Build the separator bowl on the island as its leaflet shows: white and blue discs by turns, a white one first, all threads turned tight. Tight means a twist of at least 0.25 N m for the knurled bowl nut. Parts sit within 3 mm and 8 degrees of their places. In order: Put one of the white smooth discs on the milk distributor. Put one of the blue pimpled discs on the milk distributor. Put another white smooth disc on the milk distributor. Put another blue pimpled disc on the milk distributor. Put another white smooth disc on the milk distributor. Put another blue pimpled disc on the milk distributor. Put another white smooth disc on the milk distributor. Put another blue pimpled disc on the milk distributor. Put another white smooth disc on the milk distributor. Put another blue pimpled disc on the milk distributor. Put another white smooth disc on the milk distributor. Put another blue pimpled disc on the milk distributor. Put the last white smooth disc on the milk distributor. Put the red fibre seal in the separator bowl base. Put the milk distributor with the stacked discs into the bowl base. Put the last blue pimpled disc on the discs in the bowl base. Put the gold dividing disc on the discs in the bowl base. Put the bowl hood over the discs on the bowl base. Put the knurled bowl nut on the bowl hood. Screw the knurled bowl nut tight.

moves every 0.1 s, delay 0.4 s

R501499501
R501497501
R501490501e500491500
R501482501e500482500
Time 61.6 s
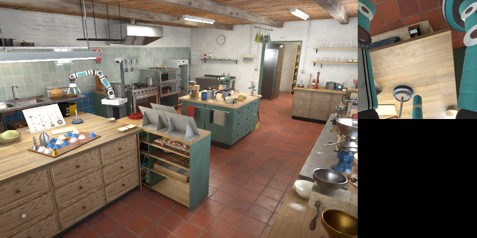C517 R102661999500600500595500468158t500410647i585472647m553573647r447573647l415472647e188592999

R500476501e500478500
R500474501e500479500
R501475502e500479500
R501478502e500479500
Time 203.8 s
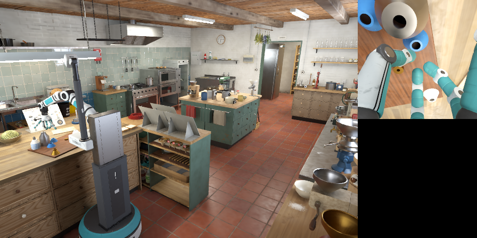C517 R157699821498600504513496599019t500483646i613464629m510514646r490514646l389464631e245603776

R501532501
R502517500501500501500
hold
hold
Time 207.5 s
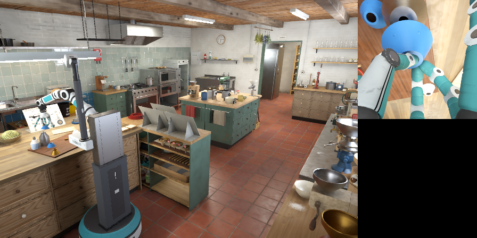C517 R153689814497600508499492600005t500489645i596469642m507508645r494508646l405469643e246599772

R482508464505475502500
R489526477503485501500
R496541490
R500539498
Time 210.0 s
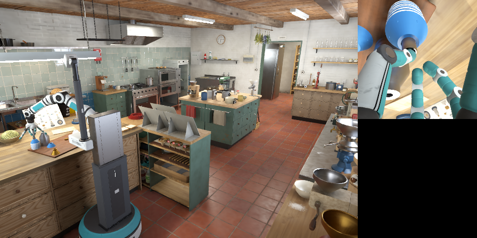C517 R137705785486597518441477578019t500483646i610464631m510514646r490514647l393465635e238603757

R502486502i503499497
R504476505
R510475518
R517482533499500500500
R521492542499499499500
R522500544499499499500
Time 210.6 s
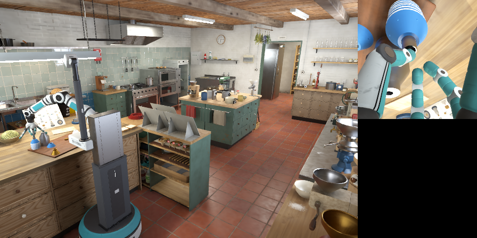C517 R137702786486597518441477578020t500482646i611464631m510514647r490514647l389464631e239602757

R522504544499499499500
R522504545
R523504545500499499500
R523503545499499499500
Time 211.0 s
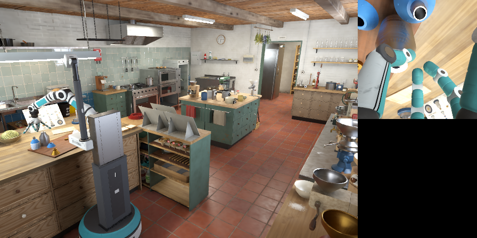C517 R143695798486597517441478577020t500482646i611464631m511514647r490514647l387463629e244597762

R522504545
R522504545
R523504544499499499500
R523504544
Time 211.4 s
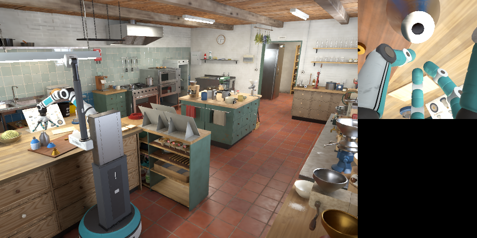C517 R152697818487598516439479577020t500482646i611464631m510514647r490514647l387463629e248597771

R522504545
R522504545500499499500
R523504545
R523504545499499500500
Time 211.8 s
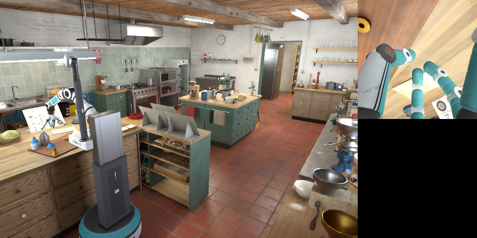C517 R162699838488598514438481576020t500482646i611464631m510514647r490514647l387463629e250599780

R522504545499499500500
R522504545500500499500
R522504544500500499500
R522505544499499499500
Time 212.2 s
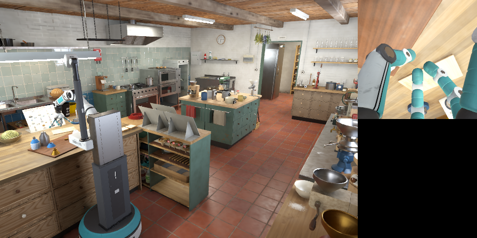C517 R171702858489599513437483576020t500482646i611464631m510514647r490514647l387463629e253604790

R522508544
R521513540500499500500
R515526528
R508538515
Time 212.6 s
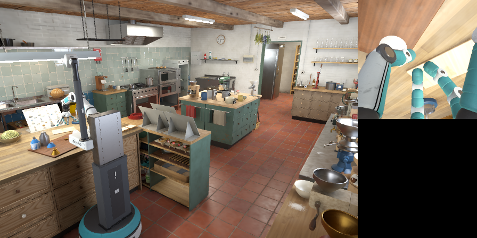C517 R181704878490599511436485575020t500482646i611464631m510514647r490514647l387463629e256613801

R503538505
R501530500
R501515499
hold
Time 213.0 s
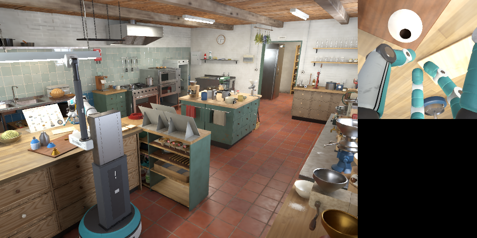C517 R189711895490599510435486574020t500482646i611464631m510514647r490514647l387463629e258628810

R501499499500500500500
hold
hold
hold
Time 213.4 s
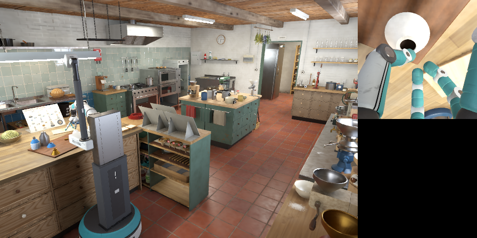C517 R189725897491599510435486574020t500482646i611464631m510514647r490514647l387463629e257637812

hold
R501498498
hold
hold
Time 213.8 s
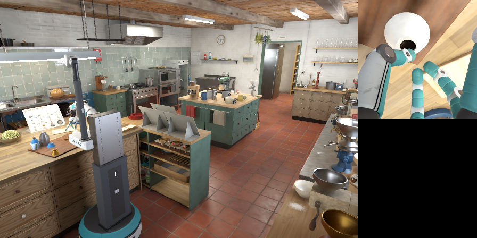C517 R189725897491599510435486574020t500482646i611464631m510514647r490514647l387463629e257637812

hold
R502505498499500499500
R503511498498500497500
R502513498498500498500
R501511499
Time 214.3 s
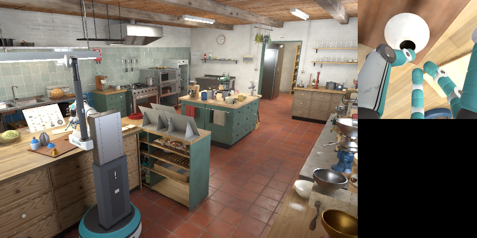C517 R189725896491599510435486574020t500482646i611464631m510514647r490514647l387463629e257637812

R502506499
hold
hold
hold
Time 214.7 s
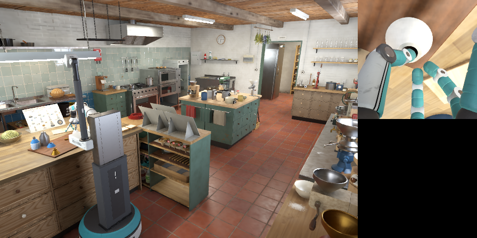C517 R190729896493599508434490575020t500482646i611464631m510514647r490514647l387463629e256643813

Rt500501500i501499499m499499500r501498500
Rt500504500m497496500r503496500
Rt500504500r503496500
Rt500505500i501500499m497496500r503495500
Rt500505500m497496500
Rt500502499m498498499r502497499l501500500
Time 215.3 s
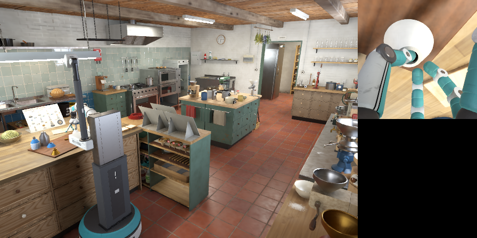C517 R190731896493599508434490575019t500482646i611464631m510514647r490514647l387463629e256644813

Rt500505497i499501501m496495497r504495497l503501502
Rt500507495i496502504m495494495r505493495l506502505
R501497499i493502506l506502505
R501490499t500507496i493502505m495494496l506502505
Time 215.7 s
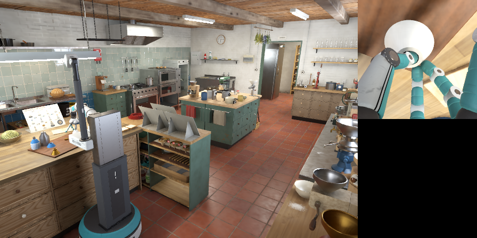C517 R190731896493599508434490575009t500488647i612464630m507510647r493510647l387463629e256644813

R501481499i494502504r505495496l506502505
R502467499i496501503l506502504
R502456498i494502504l506502504
R500451496i494502504l506502504
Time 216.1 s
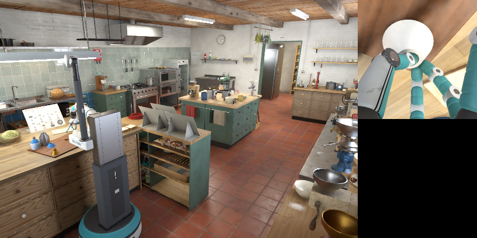C517 R190730896493599508434490575005t500489645i607465635m507508646r493508646l393465633e256644813

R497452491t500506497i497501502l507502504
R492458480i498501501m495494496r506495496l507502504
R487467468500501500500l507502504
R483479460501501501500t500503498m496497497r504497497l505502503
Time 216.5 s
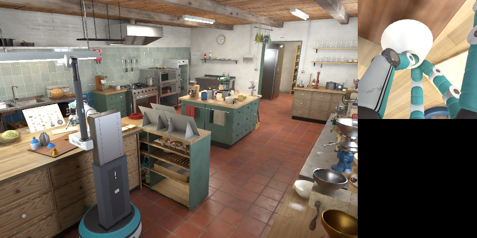C517 R190717896493599508434489575005t500489645i600467640m507508646r493508646l400467639e257635812

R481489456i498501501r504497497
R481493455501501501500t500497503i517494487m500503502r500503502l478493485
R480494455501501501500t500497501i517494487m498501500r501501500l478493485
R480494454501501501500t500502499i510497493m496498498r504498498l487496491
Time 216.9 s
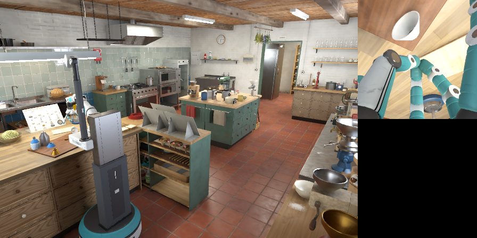C517 R186699888493599508435489575000t500493644i596469642m506505645r494505645l407470643e257620806

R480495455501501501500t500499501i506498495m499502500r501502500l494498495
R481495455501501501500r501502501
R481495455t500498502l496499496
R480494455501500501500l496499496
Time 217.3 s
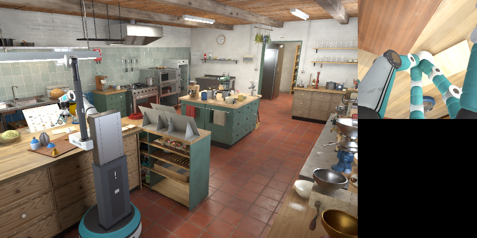C517 R177696868491599511436486576003t500491645i607465634m507506646r493507646l393465635e255607795

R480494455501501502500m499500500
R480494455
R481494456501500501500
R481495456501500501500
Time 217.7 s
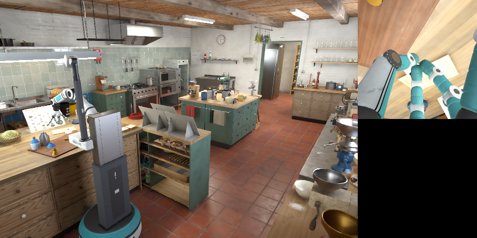C517 R167694848490599513437484576005t500490646i612464630m507508646r493508647l390464632e253599784

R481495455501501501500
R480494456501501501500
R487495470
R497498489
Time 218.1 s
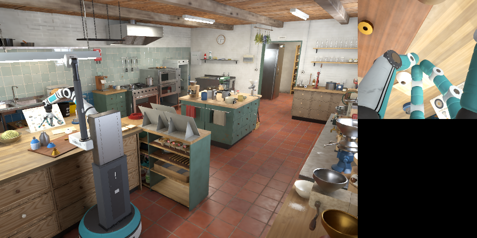C517 R157692828489598515438481576006t500490646i612464630m507508647r493508647l390465632e250596775

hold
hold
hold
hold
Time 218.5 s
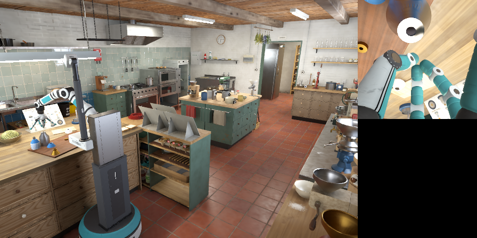C517 R149690810488598517439479577006t500490646i612464630m507508647r493508647l390465632e247595767

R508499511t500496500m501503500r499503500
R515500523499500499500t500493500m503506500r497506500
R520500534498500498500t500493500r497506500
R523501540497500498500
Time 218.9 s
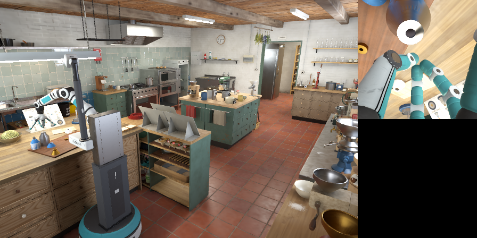C517 R149690810488598516439480577006t500490646i612464630m507508647r493508647l390465632e247595767

R525501543497500499500
R526501543497500498500
R526501542498500498500
R525501542498500498500
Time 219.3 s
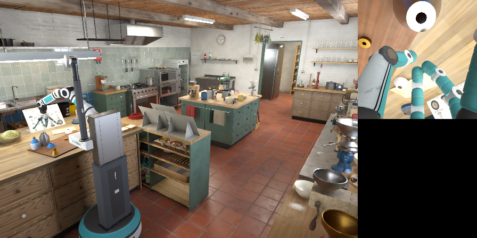C517 R154691819489598515439482577016t500484646i612464630m509513646r491513647l390465632e249595771

R525500543498500498500
R526501543498500498500
R526502542497500498500
R525501543497500498500
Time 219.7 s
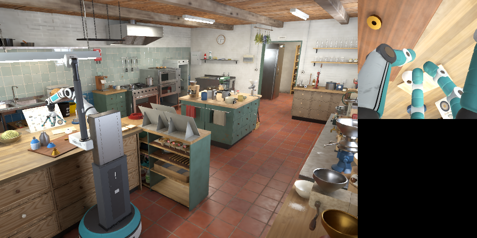C517 R165692838492599510439487578019t500482646i612464630m510514647r490515647l390465632e252597780

R525501543498500498500
R525501542498500498500
R525501542498500498500
R525501541498500498500
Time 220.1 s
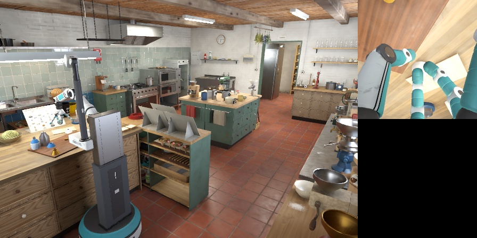C517 R176692857495600506438492578020t500482646i612464630m510514647r490515647l390465632e255602790

R521501534
R516501526499501499500
R509500513
R504500503
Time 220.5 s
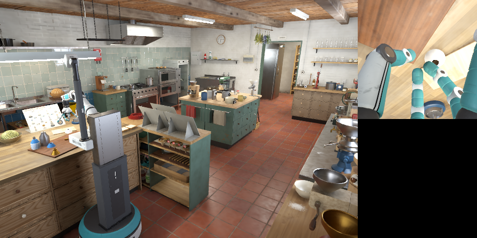C517 R186693876498600502438497578020t500482646i612464630m510514647r490515647l390465632e257612801

hold
hold
R494499503503499502500
R486503507506499505500
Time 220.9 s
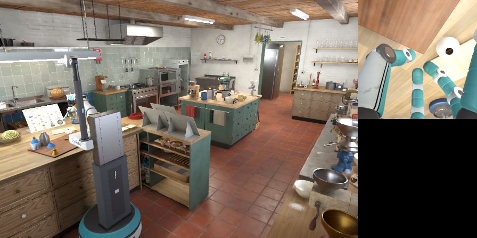C517 R193694888500600500438500579020t500482646i612464630m510514647r490515647l390465632e258624809

R478516511510499508500
R472529515514498511500
R469535517515498512500
R468536517515498512500
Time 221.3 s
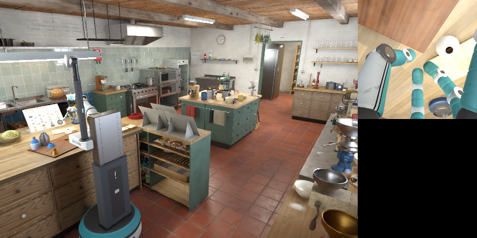C517 R192694889499600502438498578020t500482646i612464630m510514647r490515647l390465632e258624809

R468537517516498512500
R470536517515498511500
R478532512511499509500
R487527507508499506500
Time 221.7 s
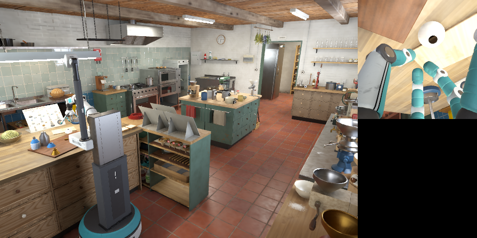C517 R180705896484597519438475574020t500482646i612463630m510514647r490515647l390465632e256625808

R495514503
R499504500
hold
R501500499500500501500
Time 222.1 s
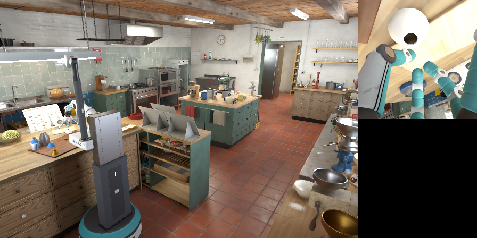C517 R167721903470588537442452566020t500482646i612463630m510514647r490515647l390465632e252636808

hold
R502499500
hold
hold
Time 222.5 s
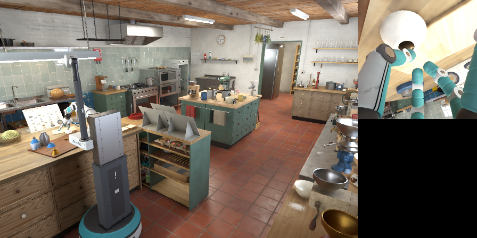C517 R165725904468586540442449564020t500482646i612463630m510514647r490515647l390465632e251639808

hold
R502499500
hold
hold
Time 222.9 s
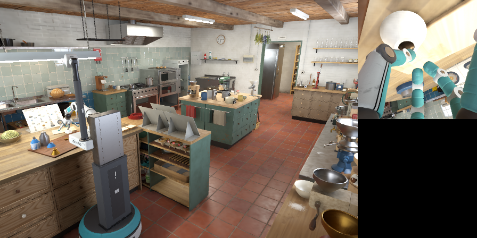C517 R165725904467586540443448564020t500482646i612463630m510514647r490515647l390465632e251638808

hold
R500505500
R500511502
R500513502
R500510502501500500500
R500506500
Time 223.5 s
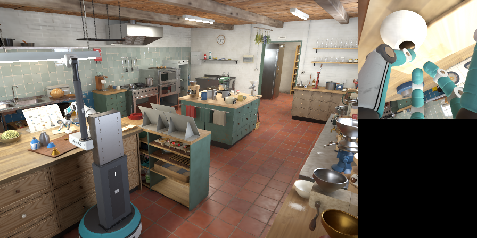C517 R165725905467585540443448564020t500482646i612463630m510514647r490515647l390465632e251638808

hold
hold
Rt500497502
Rm499498500r501498500l497499497
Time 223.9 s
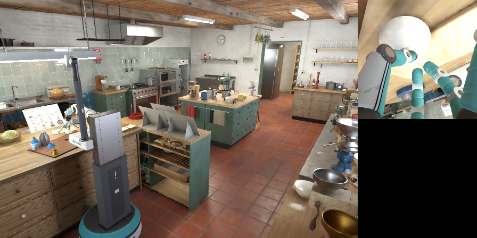C517 R164730906467585541443448563018t500484646i612463630m510514647r490515647l390465632e251645809

Rm497496500r503495500
Rt500497501m497496500
Rm497495500r503495500
Rt500501499m499498498r501498498l498499498
Rt500504498i498501502m498497496r503497496l500499500
Rt500507497i494502505m496496495r504496495l504501503
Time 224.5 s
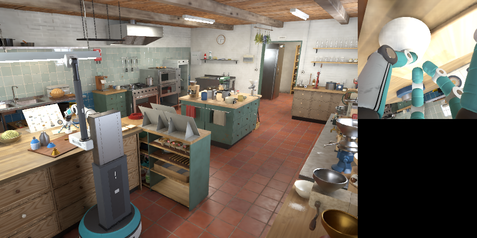C517 R164730906467585541443448563014t500485646i612463630m509512647r491512647l390465632e251646809

Rt500505498i493502506m497497497l506502505
Ri494502505l506502505
Ri494502505l506502505
R501497500t500501500i494502505m498500500r501499500l506502504
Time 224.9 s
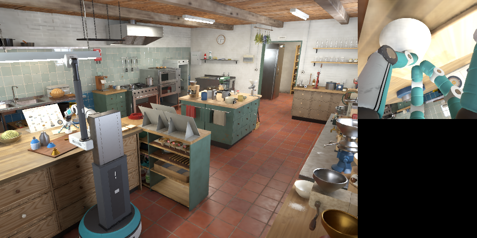C517 R164731905468585541443448563007t500487644i612464630m507508645r494508645l390464632e251646809

R501488500t500498501m500502501r500501501l502501501
R502478500i500500499m499501501l499500499
R502465499i503499498r501500500l501500500
R502456498t500501500i502499498l502501501
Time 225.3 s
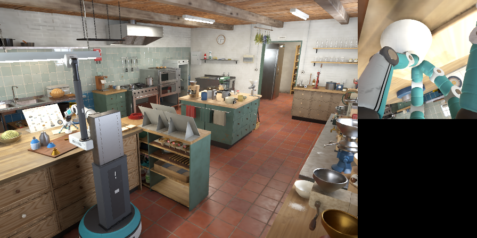C517 R164731905467585541443448563005t500489644i604466637m507507644r494508644l397466638e251646809

R500451495t500498502i511496491m500502501r500501501l488496490
R499452490t500501502i509497492m499499501r501500501
R497459479499500499500t500502501m499499501
R494467467497501498500t500502499m499499499r502499499l496499497
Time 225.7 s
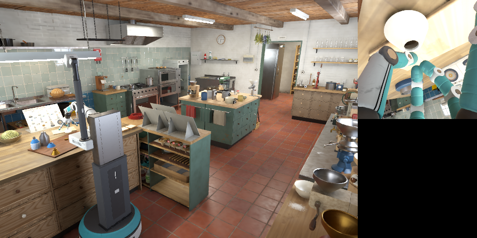C517 R164720906467585541443448563008t500487645i603466638m507509645r493508645l400467639e251639808

R491479457497501498500t500505497i500500499m496496497r504495497l502501502
R492489459497501498500t500500501i501500499m499500500r501500500l499500500
R496496477t500502499i501500499m498498499r502498499l501500501
Rt500504498i500501500m496497498r504497498l503501503
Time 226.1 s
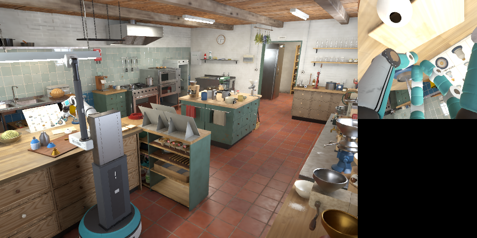C517 R163701899468586540443449564007t500488646i611464631m507509647r493509647l388464630e253624804

R502500501t500507496i496501503m495495496r505495496l507502506
Ri494502505l508502506
Ri495501504l507502505
R502500503t500502499i499500500m496498498r504498498l503501502
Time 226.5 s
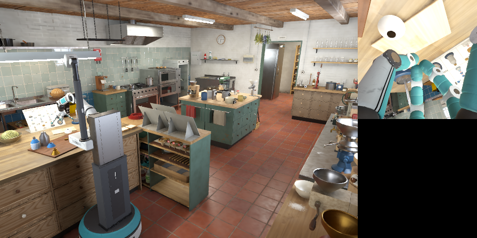C517 R159696886470588538442452566004t500491645i609464632m507507646r493507646l388464630e252613797

R504503509501500501500t500496501i504499497m499502500r501502500l496499498
R506514517502500501500t500491502m503507501r497507501l492497493
R507530525502499502500t500489502i512496490m504508501r496509501l491497492
R508542529502499502500t500492502i508497492m503507501
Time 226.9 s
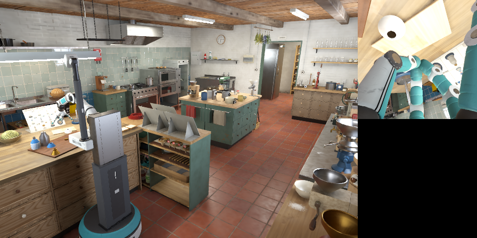C517 R160697886470588537442452566000t500494644i602467639m506505645r494505645l397466637e252613797

R509543530503500503500i506498494r498504501
R507539524503500503500i503499497
R506533516
R503523508
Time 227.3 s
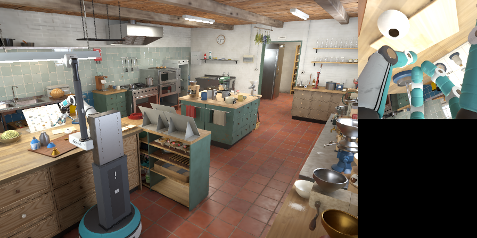C517 R162706895469587539443450565015t500484646i608465633m509512646r491512646l389464631e251620801

R502509503501500501500
hold
R502498499
R501499499
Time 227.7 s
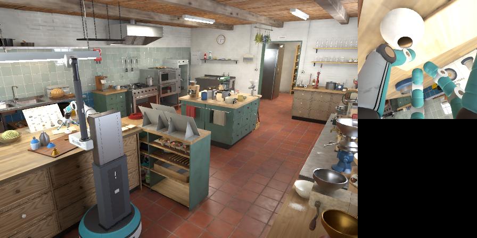C517 R164723904467585541444447563020t500482647i613463629m510514646r490514647l387463629e251636807

hold
hold
R501499499
hold
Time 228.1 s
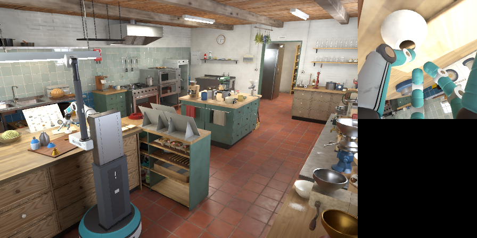C517 R164724905466584542444446563020t500482647i613463629m510514646r490514647l387463629e251638808

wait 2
R500505501
R499511502501499499500
R499514502
R499511502
hold
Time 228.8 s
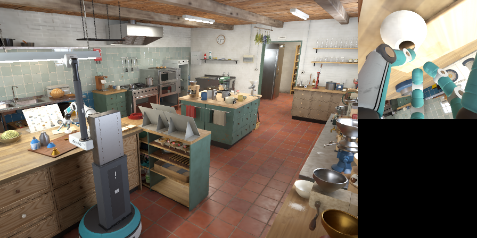C517 R164724905466584542444446563020t500482647i613463629m510514646r490514647l387463629e251638808

R502502499
hold
hold
Rm499499500r501499500
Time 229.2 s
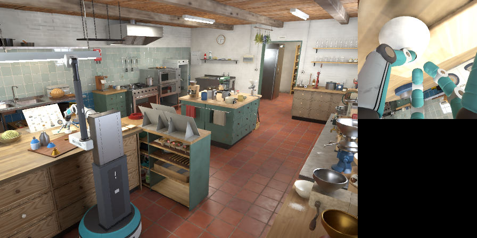C517 R163730906466584542443446562019t500483646i613463629m510514646r490514647l387463629e250645808

Rm498496500r503496500
hold
Rm497496500r503495500
Rt500498501m498498500r501498500
Rt500501499i499500501m499498498r501498498l501501501
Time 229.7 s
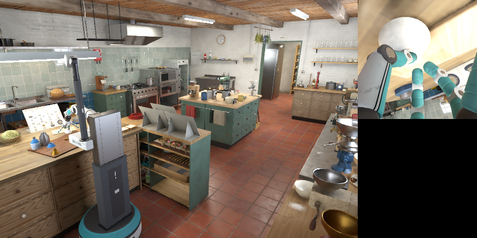C517 R163730906466584542443446562017t500484645i613463629m510514646r490514647l387463629e250646808

Rt500504498i494502505m497497497r503496497l503501503
Rt500506497m496496496r504495496l505502505
Ri494502505l506502505
Ri494502505m497497498l506502505
R501497500i494502505l506502505
